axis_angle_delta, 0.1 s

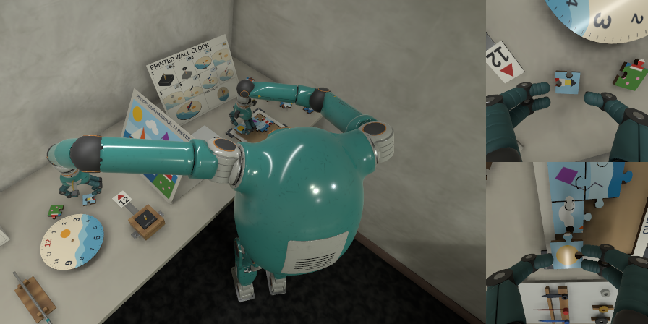R 465 73 34, 1 2 -100, -79 -61 -2, 37, tips 0 -27 130, 12 27 131, -12 27 131. L 208 711 45, 0 -1 -100, -11 99 -1, 45, tips 0 32 130, 12 -31 131, -12 -31 131. Base. Camera -486 329 1077, 58 -17 -80, -20 -98 7

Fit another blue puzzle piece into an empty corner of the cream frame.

right position: 0.0 0.0 0.0; gripper: 2.3; thumb: 0.0 0.5 -0.2; index: 0.0 -0.5 -0.2; middle: 0.0 -0.5 -0.2
left position: -0.1 0.0 -1.7; rotation: 0.49 -0.68 -0.54 0.1; gripper: 4.5; thumb: 0.0 0.0 0.0; index: 0.0 0.0 0.0; middle: 0.0 0.0 0.0
base: 0.0 0.0 0.0
